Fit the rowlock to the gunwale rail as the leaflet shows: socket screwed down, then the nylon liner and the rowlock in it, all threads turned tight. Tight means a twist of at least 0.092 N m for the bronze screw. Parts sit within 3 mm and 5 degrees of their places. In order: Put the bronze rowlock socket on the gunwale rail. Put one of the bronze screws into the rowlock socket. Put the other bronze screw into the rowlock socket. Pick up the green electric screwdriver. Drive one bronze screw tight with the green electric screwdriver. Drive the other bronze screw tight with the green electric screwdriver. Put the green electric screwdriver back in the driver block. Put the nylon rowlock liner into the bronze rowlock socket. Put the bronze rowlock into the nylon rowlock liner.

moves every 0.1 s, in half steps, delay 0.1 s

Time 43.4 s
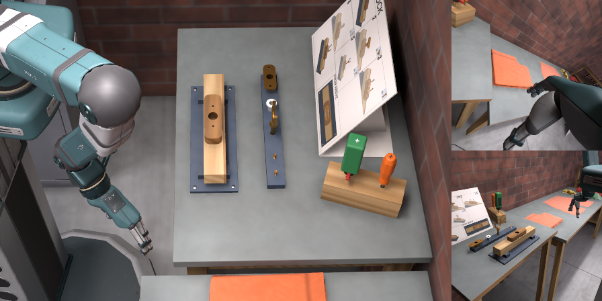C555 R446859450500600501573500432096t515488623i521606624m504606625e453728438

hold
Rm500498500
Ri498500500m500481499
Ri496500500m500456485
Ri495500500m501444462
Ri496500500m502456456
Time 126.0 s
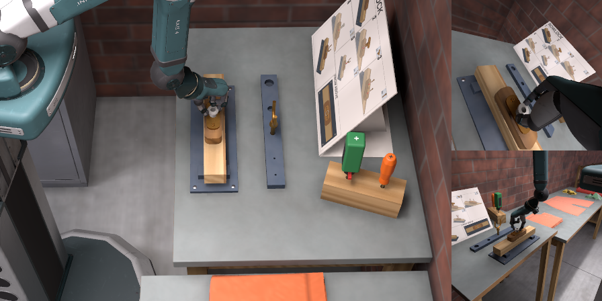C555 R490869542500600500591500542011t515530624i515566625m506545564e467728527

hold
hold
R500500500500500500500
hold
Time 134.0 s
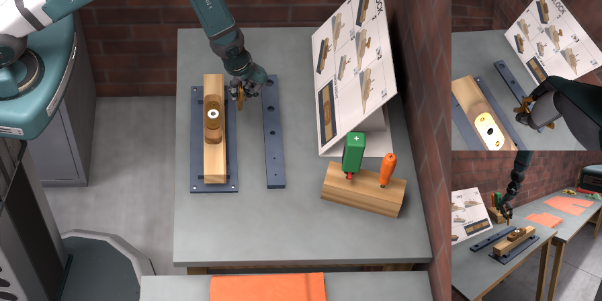C555 R506856542469595493591531528005t515532624i516559626m506545563e465717521

R458496499502502502500
R476498500
hold
hold
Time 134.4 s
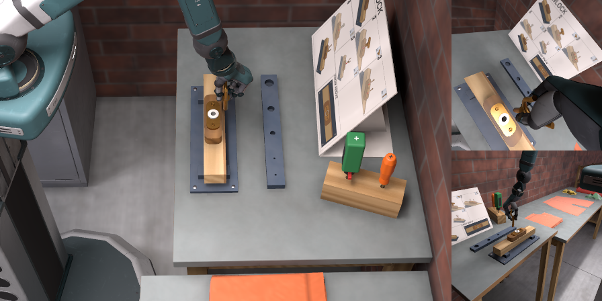C555 R498856542469595494591532528005t515532624i516559626m506545563e463714522

hold
hold
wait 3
R488500499
R478500498500502500500
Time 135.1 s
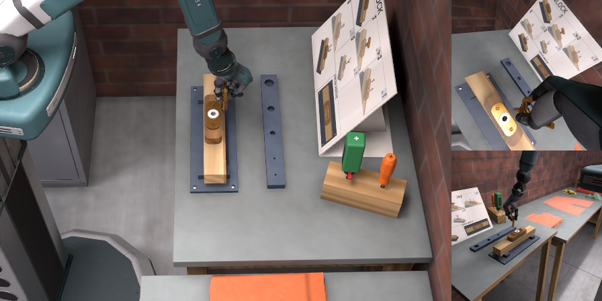C555 R498856542468595494591532527005t515532624i516559626m506545563e463714522

R472500498t503517494
R474500496502502500500
R478504496
R484508499500500502500
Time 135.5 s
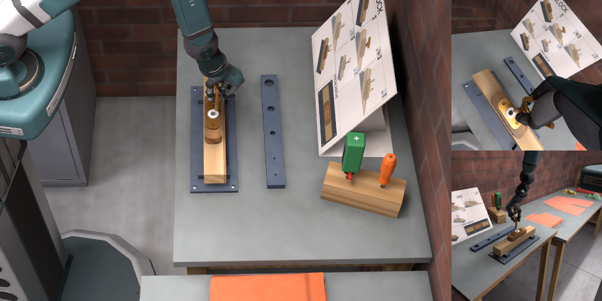C555 R493856541468595495591532527005t516532624i516559626m506545563e462713523

R490512501
R496512502
R500512500
R500512500
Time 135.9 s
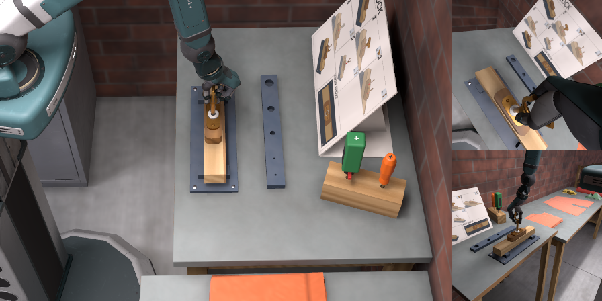C555 R491859541467594495591533527005t516532624i516559626m506545563e463714524

R500512500
R500510500
hold
hold
